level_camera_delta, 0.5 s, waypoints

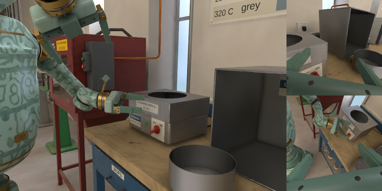R -139 -18 503, 8 61 79, 90 -38 20, 110. L -12 176 781, 99 6 -9, -10 17 -98, 110. Camera 358, 0 18 98, 100 0 0

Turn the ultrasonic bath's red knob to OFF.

R500500500 L456551501542492518500
